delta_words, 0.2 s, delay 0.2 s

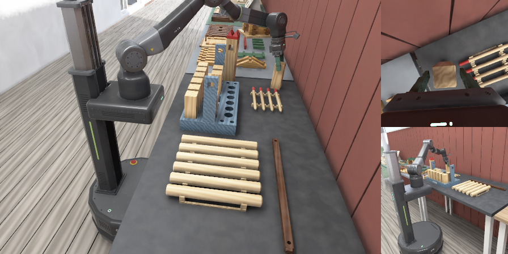R 473 510 1339, 23 97 -11, -44 0 -90, 76. Base. Camera 1454, 1 56 83, 100 -1 0

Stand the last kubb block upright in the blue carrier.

R down 1 away 1 tipaway 0 close 40 B500500500
